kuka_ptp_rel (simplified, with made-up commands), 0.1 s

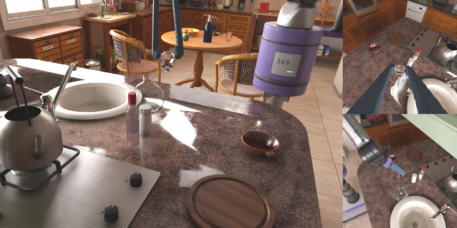R joints 57 38 104 48 46 -123, 597 -468 278, 46 26 -85, 50 -87 1, 58. Torso joints 382. Camera 1575 -100 551, -84 -29 -46, -35 94 5

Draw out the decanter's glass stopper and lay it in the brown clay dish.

PTP_REL {A1 -3.05, A2 -1.39, A3 1.83, A4 -2.82, A5 -2.52, A6 3.48}
GRIP(47.8)
